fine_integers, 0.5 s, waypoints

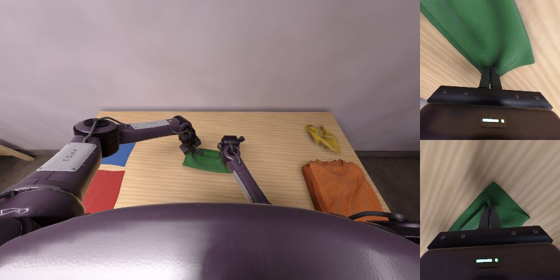R 480 -90 836, 14 0 -99, -78 -62 -11, 2. L 516 106 837, 14 0 -99, -61 79 -9, 3. Base. Head 0 58. Camera 126 1 1593, 53 0 -85, 0 -100 0
47991,-9027,83560,-27637,13480,-1924,246,51582,10563,83699,-9779,28410,-780,314,0,0,0,-4,10137

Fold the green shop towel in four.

48148,-9006,82974,-27861,13591,-1276,246,51731,10672,83055,-9913,28823,-435,596,12,23,1,0,10136
